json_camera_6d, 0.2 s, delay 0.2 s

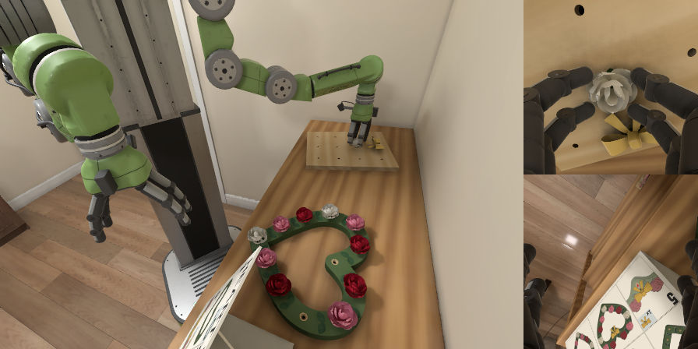R -215 84 441, 10 81 58, 98 -18 10, 126, tips 18 -74 147, 18 74 147, -18 74 147, -18 -74 147. L 369 -131 920, 8 81 58, 55 -53 65, 32, tips 19 24 146, 18 -23 146, -18 -23 146, -18 25 146. Base. Camera 512, -8 -81 -58
{"right": {"position": [-0.215, 0.084, 0.441], "rotation": [-0.183, -0.556, 0.811, 0.979, -0.183, 0.095], "gripper": 0.126, "thumb": [0.018, -0.074, 0.147], "index": [0.018, 0.074, 0.147], "middle": [-0.018, 0.074, 0.147], "ring": [-0.018, -0.074, 0.147]}, "left": {"position": [0.369, -0.131, 0.920], "rotation": [-0.833, -0.266, 0.485, 0.547, -0.527, 0.651], "gripper": 0.032, "thumb": [0.019, 0.024, 0.146], "index": [0.018, -0.023, 0.146], "middle": [-0.018, -0.023, 0.146], "ring": [-0.018, 0.025, 0.146]}, "base": [0.000, 0.000, 0.000]}

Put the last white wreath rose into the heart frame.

{"right": {"position": [-0.215, 0.084, 0.441], "rotation": [-0.183, -0.557, 0.810, 0.978, -0.183, 0.095], "gripper": 0.126, "thumb": [0.018, -0.074, 0.147], "index": [0.018, 0.074, 0.147], "middle": [-0.018, 0.074, 0.147], "ring": [-0.018, -0.074, 0.147]}, "left": {"position": [0.360, -0.173, 0.877], "rotation": [-0.833, -0.266, 0.485, 0.547, -0.526, 0.651], "gripper": 0.016, "thumb": [0.019, 0.020, 0.145], "index": [0.018, -0.017, 0.145], "middle": [-0.018, -0.017, 0.144], "ring": [-0.018, 0.017, 0.144]}, "base": [0.000, 0.000, 0.000]}
